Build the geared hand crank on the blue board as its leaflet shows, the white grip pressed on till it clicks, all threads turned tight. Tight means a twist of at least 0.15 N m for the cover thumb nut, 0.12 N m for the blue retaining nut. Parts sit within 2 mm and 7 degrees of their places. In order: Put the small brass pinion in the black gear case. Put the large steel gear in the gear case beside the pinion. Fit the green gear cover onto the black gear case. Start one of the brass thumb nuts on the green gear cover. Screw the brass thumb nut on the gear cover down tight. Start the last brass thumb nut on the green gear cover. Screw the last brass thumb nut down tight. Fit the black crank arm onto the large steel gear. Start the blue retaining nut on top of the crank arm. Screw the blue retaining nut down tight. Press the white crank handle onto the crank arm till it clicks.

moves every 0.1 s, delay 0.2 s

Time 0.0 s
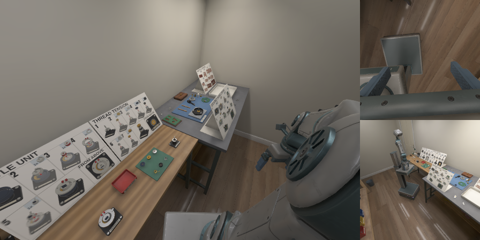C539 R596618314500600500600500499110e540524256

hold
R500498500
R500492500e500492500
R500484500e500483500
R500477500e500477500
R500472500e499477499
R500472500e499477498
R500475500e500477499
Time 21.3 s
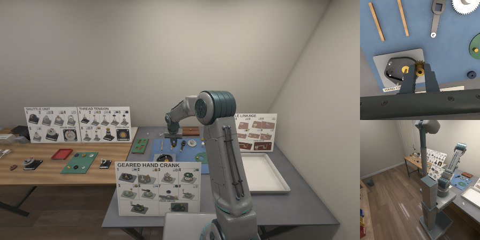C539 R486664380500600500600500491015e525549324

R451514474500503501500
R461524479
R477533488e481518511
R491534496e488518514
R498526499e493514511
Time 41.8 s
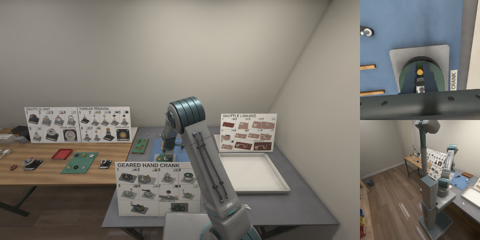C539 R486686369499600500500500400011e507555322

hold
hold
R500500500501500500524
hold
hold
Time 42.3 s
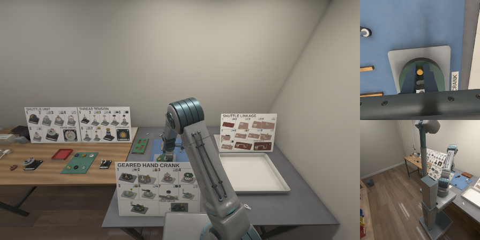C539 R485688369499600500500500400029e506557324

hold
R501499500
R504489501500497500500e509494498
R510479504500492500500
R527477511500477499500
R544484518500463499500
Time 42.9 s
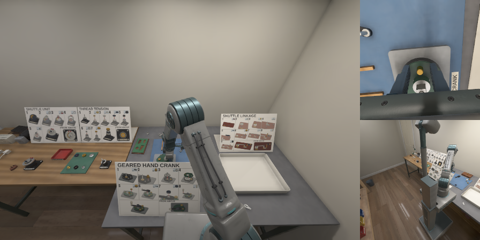C539 R486687369499600500501500400035e507556323

R555493522499453499500
R558498524499450500500
R558502523499449500500
R558504524500450500500
R558505524500450499500
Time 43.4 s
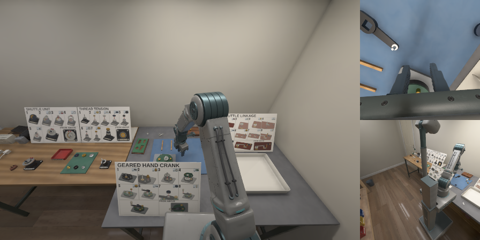C539 R506680378500600500559500419035e526552327

R558505523500450499500e554515511
R558506523500450499500
R558507523500450500500
R555510522500452500500
R550513520500456500500
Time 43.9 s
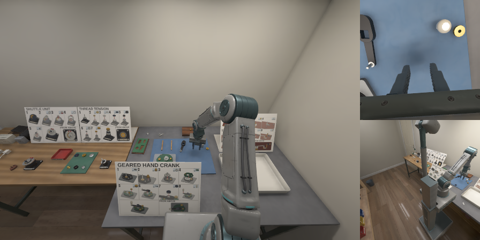C539 R537683391500600500600500500035e558561334

R535517514500469499500
R519519507500483499500
R505513503500493500500
hold
hold
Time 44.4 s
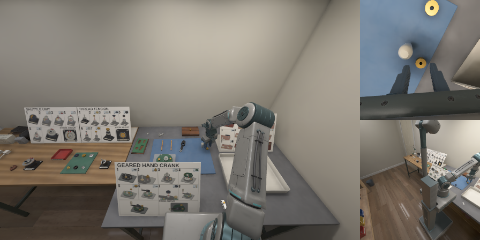C539 R555690399500600500585500552035e571571337

hold
hold
R499506500
R499512500
R498514500
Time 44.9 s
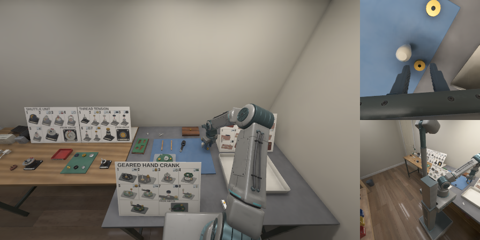C539 R555690399500600500585500553035e571571337

R499511500
hold
R500502500
hold
hold
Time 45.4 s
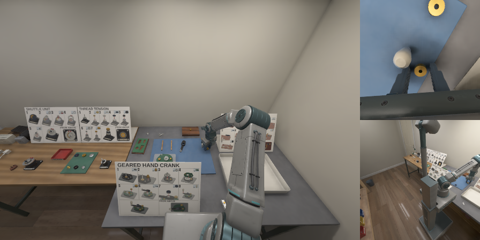C539 R555696399500600500585500553035e571574339

R500500499500500500465
hold
hold
hold
R500494500
R499483500500499500500
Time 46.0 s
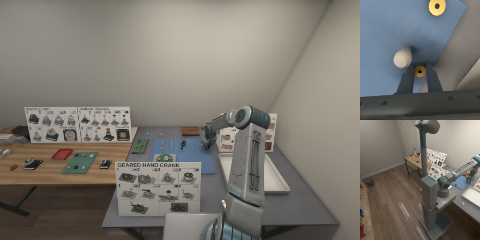C539 R555696399500600500585500553021e571574339

R495468499500493500500
R487457497500485500500
R476454495500473499500
R464459492500461499500e498480486
R456469490499451500500e498487491
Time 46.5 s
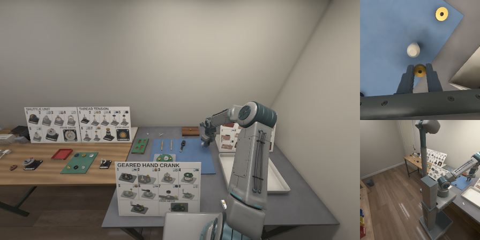C539 R550680398500600500573500569021e569564333

R453479489499445500500e497494497
R450487489499442500500e494500502
R448493489500442500500e494505506
R448496489500442500500
R449497489500442500500
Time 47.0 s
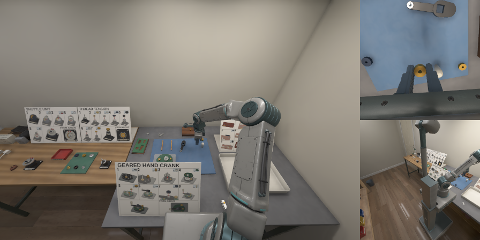C539 R527670392501600500489500599021e568562332

R449497489499442500500
R449496489499442500500
R450496489500442500500e488515514
R450496488500442500500e487517515
R449498488500442500500e484519516
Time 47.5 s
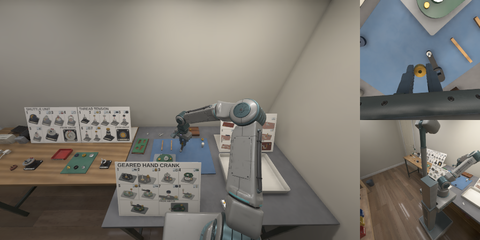C539 R501668386500600500410500544021e562567338

R449499489500442500500e479520517
R449504489500442500500e476523517
R450509489500442500500e473527518
R458520490500451500500
R472530494500467500500
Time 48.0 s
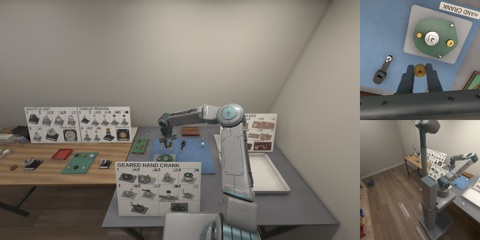C539 R479668381500600500410500457021e554575344

R487532497500484500500
R496524499500494501500
R499516499
R501511500
R500508500
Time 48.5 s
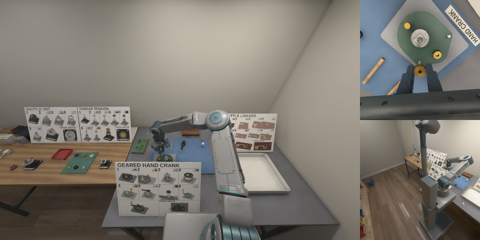C539 R469681379499600500435500424021e545587350

hold
hold
hold
R501501501
R500502501
R500504501
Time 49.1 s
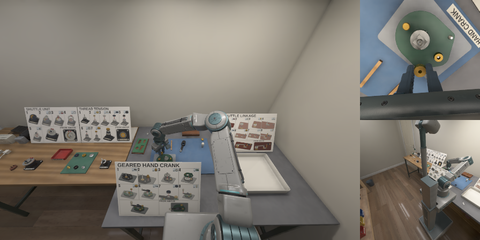C539 R469683379499600500435500424021e545588351

R500506500
R501507500
R500506500500504499500
R500504500500524500500
R500501500500546500500e494493498
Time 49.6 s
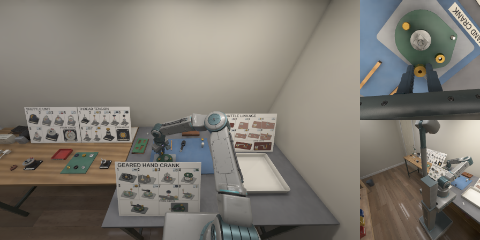C539 R469686379499600500435500424021e544590351

R500501500500560500500
R500501500500563500500
R500501500501563500500
R500500500501563500500e489486494
R501500500500564501500
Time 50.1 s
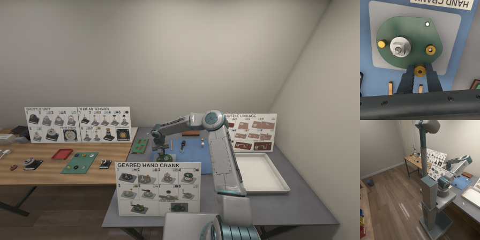C539 R468686379500600500401500487021e540586350

R501500500500564501500
R501500500500563500500
R501500500501563500500
R501500500501563500500e484486491
R501500500500563500500
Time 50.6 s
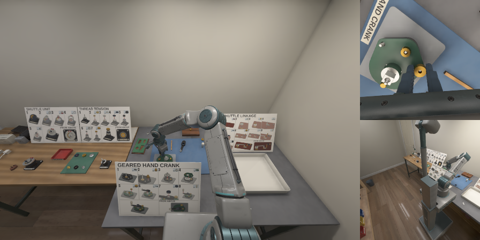C539 R468687379500600500451500587021e533577346

R501499500500563500500
R501499500500563500500
R501499500500564500500
R501499500500564500500e483489490
R501499500501563500500
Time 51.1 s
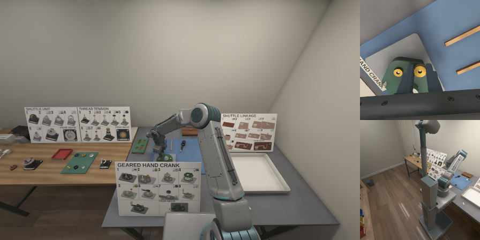C539 R468687379500600500545500589021e526572342

R501499499501563501500
R501499499501563501500
R500499499500563501500
R500498499499563501500
R500498499500563501500e483495489
